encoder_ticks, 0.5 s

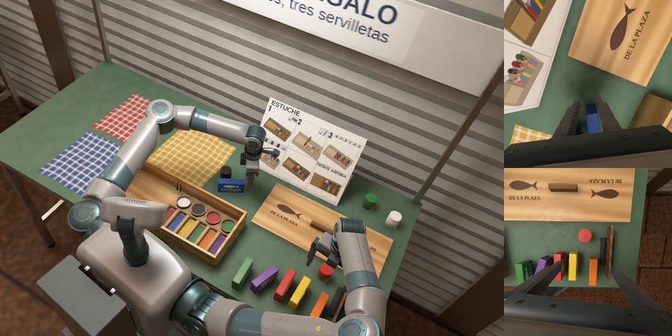R joints -9 128 12 121 124 -72 33, 435 -417 175, 0 0 -100, 0 -100 0, 128. L joints 102 18 -101 86 102 -84 14, 648 45 49, 0 -1 -100, -79 -61 1, 40. Torso joints 595. Base. Camera -245 -504 1390, 55 34 -77, 60 -80 8
1946,3506,2187,3430,3455,1229,2427,128,3205,2254,903,3026,3207,1097,2202,40,595,0,0,2048

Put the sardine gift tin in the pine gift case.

1946,3506,2188,3430,3455,1229,2427,128,3209,2277,903,3070,3204,1099,2228,40,595,0,0,2048
